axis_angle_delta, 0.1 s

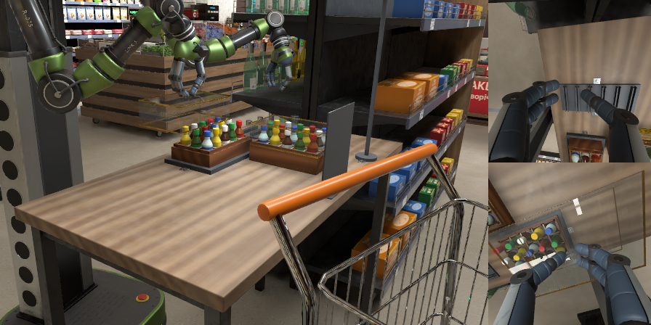R 409 43 1071, -1 -3 -100, -44 -90 3, 12, tips 0 -13 144, 12 16 146, -12 16 146. L 483 618 1017, -15 5 -99, 93 -34 -16, 32, tips 0 26 145, 12 -24 147, -12 -24 147. Base. Camera 1004 -1033 1283, -35 88 -32, 93 37 3

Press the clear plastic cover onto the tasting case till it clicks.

right position: 0.8 6.6 0.1; rotation: 0.94 -0.30 0.14 0.4; gripper: 0.0; thumb: 0.0 2.2 -1.1; index: 0.0 -1.9 -0.8; middle: 0.0 -1.9 -0.8
left gripper: 3.3; thumb: 0.0 0.0 0.0; index: 0.0 -0.1 0.0; middle: 0.0 0.0 0.0
base: 0.0 0.0 0.0
